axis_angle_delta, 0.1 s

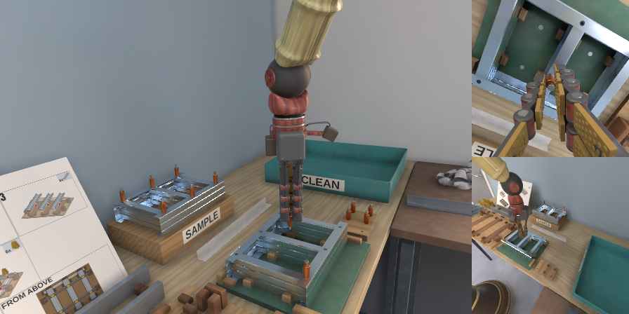R 385 -474 115, 0 0 -100, -15 99 0, 10. Base. Camera 341 145 431, 23 -93 -30, -97 -22 -7

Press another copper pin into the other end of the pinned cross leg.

position: 3.8 2.8 0.0; rotation: 0.48 -0.87 0.08 0.5; gripper: 0.0
base: 0.0 0.0 0.0
